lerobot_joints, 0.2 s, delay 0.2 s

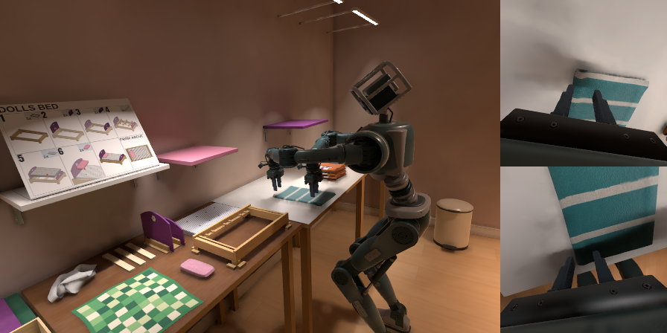R joints 89 -15 -97 85 -91 93 -80, 319 131 848, 3 -17 -98, 0 -99 17, 35. L joints 89 32 -97 79 96 -74 47, 545 135 849, 3 -17 -99, 1 -99 17, 35. Torso joints 324. Base. Camera -277 1404 1362, 60 -76 -25, -79 -61 -7
{"right_j1.pos": 88.6, "right_j2.pos": -14.9, "right_j3.pos": -97.2, "right_j4.pos": 84.9, "right_j5.pos": -90.7, "right_j6.pos": 93.2, "right_j7.pos": -80.3, "right_grip.pos": 32, "left_j1.pos": 89.2, "left_j2.pos": 32.0, "left_j3.pos": -97.0, "left_j4.pos": 79.4, "left_j5.pos": 96.3, "left_j6.pos": -74.4, "left_j7.pos": 46.9, "left_grip.pos": 32, "t1.pos": 323.7, "forward.pos": 0.0, "left.pos": 0.0, "turn_left.pos": 0.0}

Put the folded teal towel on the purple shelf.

{"right_j1.pos": 89.6, "right_j2.pos": -7.5, "right_j3.pos": -95.7, "right_j4.pos": 93.5, "right_j5.pos": -90.0, "right_j6.pos": 92.8, "right_j7.pos": -72.1, "right_grip.pos": 50, "left_j1.pos": 90.0, "left_j2.pos": 33.1, "left_j3.pos": -96.2, "left_j4.pos": 80.7, "left_j5.pos": 96.7, "left_j6.pos": -76.3, "left_j7.pos": 40.0, "left_grip.pos": 50, "t1.pos": 323.8, "forward.pos": -0.2, "left.pos": 0.0, "turn_left.pos": 0.0}
